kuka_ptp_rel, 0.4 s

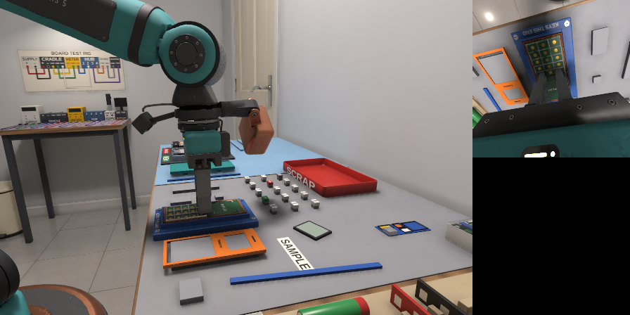R joints 13 -7 120 0 66 -20, 544 -114 34, 0 0 -100, -11 99 0, 18. Camera 547 -539 211, 12 96 -24, 99 -13 -2

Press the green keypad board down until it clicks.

PTP_REL {A1 0.39, A2 0.90, A3 -4.32, A4 0.00, A5 3.37, A6 -2.87}
